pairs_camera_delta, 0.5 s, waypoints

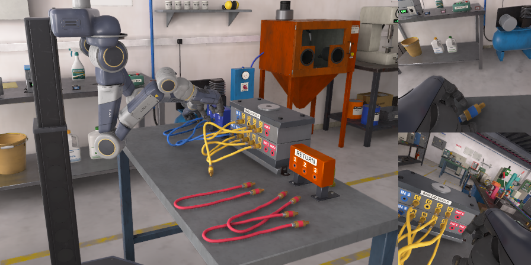R 55 -60 1385, 28 76 58, 92 -38 6, 20, tips 15 22 125, 15 71 126, 6 43 74, -10 40 66, -21 40 59. L -10 -66 2097, 37 72 59, 67 23 -70, 19, tips 16 -23 124, 15 -71 125, 6 -43 74, -10 -40 66, -21 -39 60. Base. Camera 1445, 0 -95 -31

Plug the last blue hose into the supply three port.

R: position x=+0 y=-1 z=+0 rotation rx=-0.2 ry=+0.2 rz=+0.2 thumb thumb_x=-1 thumb_y=+1 thumb_z=+0 index index_x=+0 index_y=+0 index_z=+0 middle middle_x=+0 middle_y=+0 middle_z=+0 ring ring_x=+0 ring_y=+0 ring_z=-1 little little_x=+0 little_y=+0 little_z=+0 | L: position x=+0 y=+1 z=+0 rotation rx=-0.1 ry=-0.1 rz=+0.1 grip=-11 thumb thumb_x=-1 thumb_y=-7 thumb_z=+0 index index_x=+0 index_y=+9 index_z=+0 middle middle_x=+0 middle_y=+0 middle_z=+0 ring ring_x=+0 ring_y=+0 ring_z=+0 little little_x=+0 little_y=+0 little_z=+0 | base forward=+0 left=+0 turn_left=+0.0
